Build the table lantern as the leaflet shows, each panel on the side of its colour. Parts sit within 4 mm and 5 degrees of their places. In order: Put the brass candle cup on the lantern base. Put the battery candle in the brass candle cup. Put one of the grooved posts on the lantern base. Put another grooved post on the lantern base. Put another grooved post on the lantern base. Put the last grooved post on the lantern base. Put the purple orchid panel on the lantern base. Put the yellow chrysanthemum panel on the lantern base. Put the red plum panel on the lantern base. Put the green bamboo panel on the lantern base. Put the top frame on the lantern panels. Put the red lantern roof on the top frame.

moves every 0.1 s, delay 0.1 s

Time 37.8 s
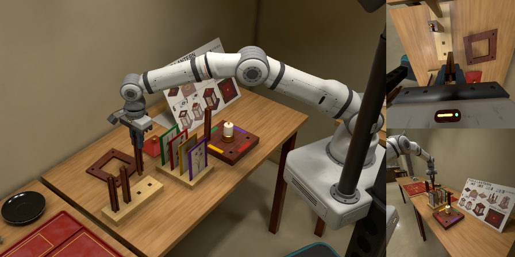C537 R456744550500600500423500564020e546665544

R515487561501499500500
R520492560
R525494558
R530496555
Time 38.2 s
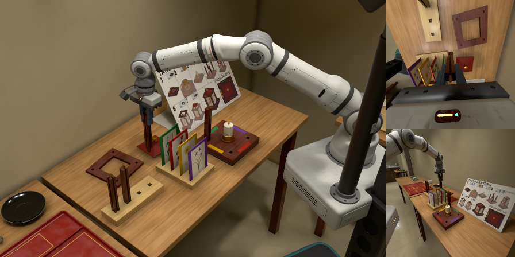C537 R463740576500600500423500564020e550658557

R536498552
R540499549
R544499545
R548499542
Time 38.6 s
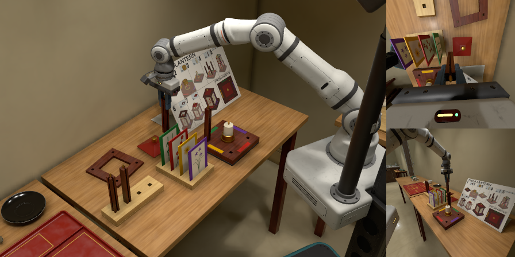C537 R479739598500600500423500564020e559649568

R551500538
R553501535
R554503532500499499500
R555504531
